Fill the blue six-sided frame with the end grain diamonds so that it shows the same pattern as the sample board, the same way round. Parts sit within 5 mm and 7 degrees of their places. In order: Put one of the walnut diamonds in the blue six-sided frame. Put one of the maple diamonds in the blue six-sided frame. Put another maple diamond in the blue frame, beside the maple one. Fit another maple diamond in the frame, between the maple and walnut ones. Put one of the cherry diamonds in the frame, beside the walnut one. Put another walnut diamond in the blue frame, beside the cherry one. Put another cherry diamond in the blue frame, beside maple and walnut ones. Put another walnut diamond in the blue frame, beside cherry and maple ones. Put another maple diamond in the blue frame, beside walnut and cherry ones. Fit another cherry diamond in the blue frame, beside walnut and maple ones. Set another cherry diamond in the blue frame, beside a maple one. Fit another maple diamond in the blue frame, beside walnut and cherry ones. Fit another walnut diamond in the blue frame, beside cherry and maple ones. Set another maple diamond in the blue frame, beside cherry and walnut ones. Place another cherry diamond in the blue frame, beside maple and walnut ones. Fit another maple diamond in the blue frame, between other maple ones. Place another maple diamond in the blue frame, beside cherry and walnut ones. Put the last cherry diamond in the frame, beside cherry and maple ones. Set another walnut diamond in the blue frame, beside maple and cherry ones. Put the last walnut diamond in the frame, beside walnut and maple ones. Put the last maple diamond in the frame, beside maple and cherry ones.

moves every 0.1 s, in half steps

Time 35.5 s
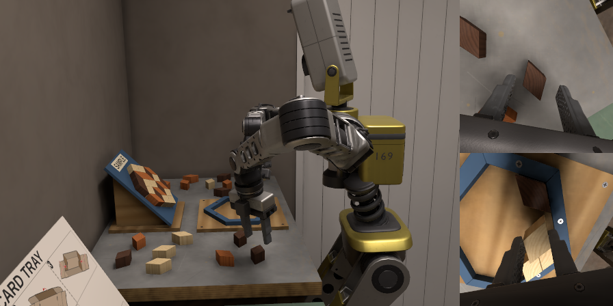C512 R516615616500600500586500552032e529563687 L514615527515598514570500428054e530530458

R507530503
R510524506
R510514508
R507506504
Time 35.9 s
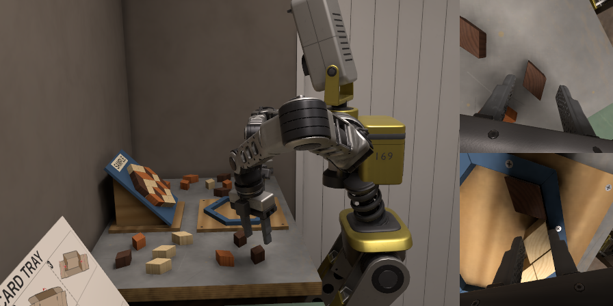C512 R518619617500600500586500552032e531565688 L514615527515598514570500428054e530530458

hold
hold
R500500500500500498508
hold
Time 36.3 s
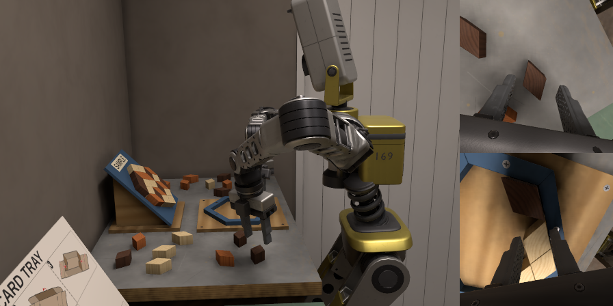C512 R519620617500600500586500552040e531566688 L514615527514598514570500428054e530530459

hold
R500494502
R497484507
R491474523
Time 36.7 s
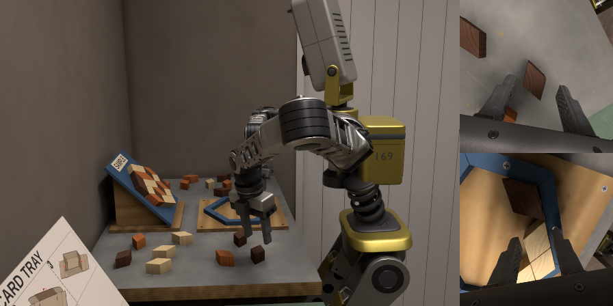C512 R519619617500600500586500552040e532565689 L514615527515598514570500428054e530530459

R483470541500502500514
R474474566
R467482586500502500500
R463490595500504500500
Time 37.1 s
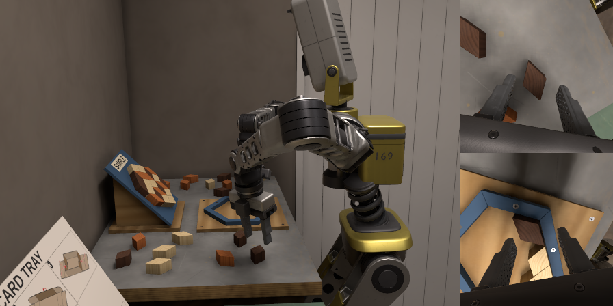C512 R513613631500600500586500550054e544561697 L514615527515598514570500428054e530530458

R460496600
R460500602502504500500
R460502602502504500500
R460506602500504500500
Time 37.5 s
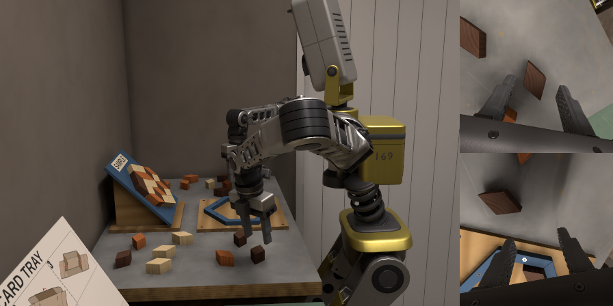C512 R504612654501600500588500548054e558559702 L514615527514598514570500428054e530530458

R462510601500504500500
R466512592
R469512577502502501500
R477510552
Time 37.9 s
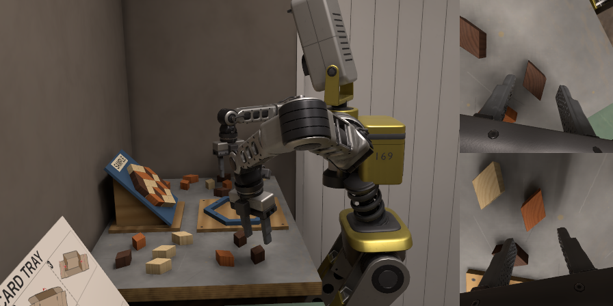C512 R497615674501600499589500546054e563559703 L514615527514598514570500428054e530530458

R487506532500502500500
R493502514
hold
R500500500
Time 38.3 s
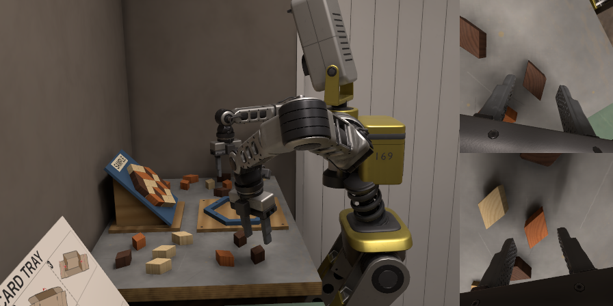C512 R495615679501600499589500545054e563559703 L514615527514598514570500428054e530530458

hold
hold
R500504500500500502500
R500508500
R500516500502500501500
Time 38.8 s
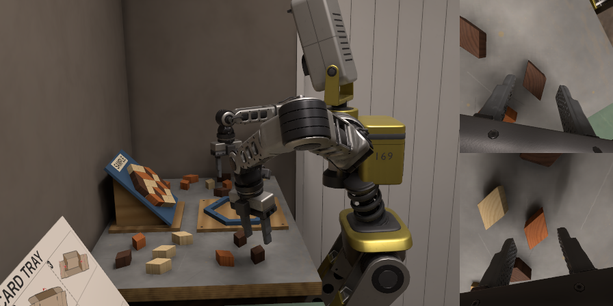C512 R495616679500600500589500545054e563559703 L514615527515598514570500428054e530530459

R500522500
R500524500
R500522500
R500518500
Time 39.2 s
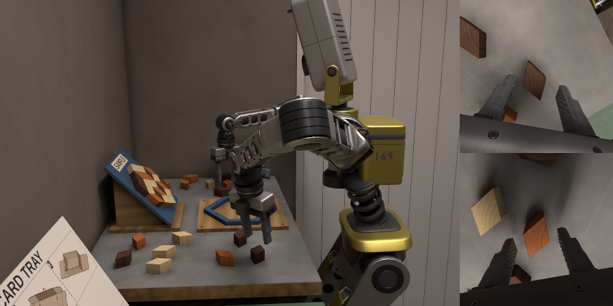C512 R495621679500600501589500545054e563560703 L514615527515598514570500428054e530530459

R500512500
hold
hold
hold
hold
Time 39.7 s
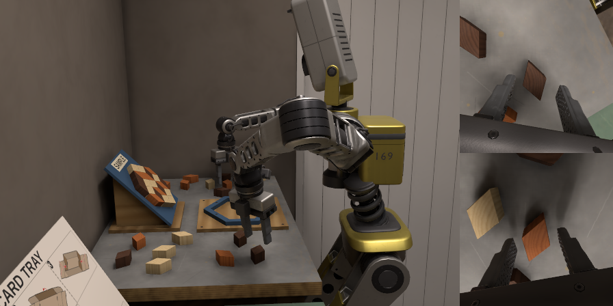C512 R495623679500600501589500545054e563560703 L514615527515598514570500428054e530530459

R500500500500500500475
hold
hold
hold
R500498500
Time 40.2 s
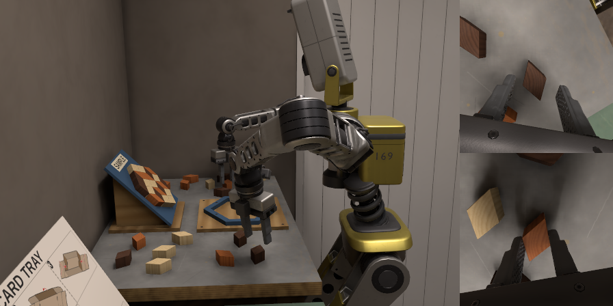C512 R495623679500600501589500545032e563560703 L514615527515598514570500428054e530530459

R500490500
R500480500e498490500
R501466498500502500500e502486501
R501452494500504500500
